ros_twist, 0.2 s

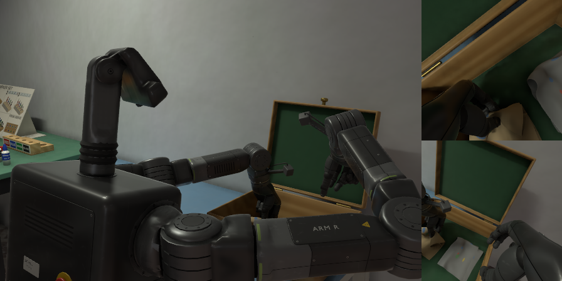R 592 -202 228, 1 31 -95, 100 0 1, 42, tips 15 19 124, 24 76 125, 6 75 125, -10 40 66, -21 39 59. L 666 22 31, -41 -8 -91, -91 1 41, 0, tips 15 -35 125, 24 -50 126, 3 -50 125, -10 -42 56, -22 -42 51. Base. Camera -392 -633 615, 75 62 -25, 63 -77 -1

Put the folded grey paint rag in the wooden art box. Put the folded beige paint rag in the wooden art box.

right_twist: {linear: {x: 0.000, y: 0.000, z: 0.000}, angular: {x: 0.00, y: 0.00, z: 0.00}}
right_gripper: {position: 0.042}
right_thumb: {thumb_x: 0.000, thumb_y: 0.000, thumb_z: 0.000}
right_index: {index_x: 0.000, index_y: 0.000, index_z: 0.000}
right_middle: {middle_x: 0.000, middle_y: 0.000, middle_z: 0.000}
right_ring: {ring_x: 0.000, ring_y: 0.000, ring_z: 0.000}
right_little: {little_x: 0.000, little_y: 0.000, little_z: 0.000}
left_twist: {linear: {x: 0.013, y: -0.001, z: -0.005}, angular: {x: 0.01, y: -0.12, z: 0.04}}
left_gripper: {position: 0.000}
left_thumb: {thumb_x: -0.007, thumb_y: 0.047, thumb_z: 0.029}
left_index: {index_x: 0.011, index_y: -0.037, index_z: 0.016}
left_middle: {middle_x: 0.003, middle_y: -0.032, middle_z: 0.014}
left_ring: {ring_x: -0.005, ring_y: 0.001, ring_z: 0.016}
left_little: {little_x: 0.003, little_y: 0.003, little_z: 0.012}
cmd_vel: {linear: {x: 0.000, y: 0.000}, angular: {z: 0.00}}
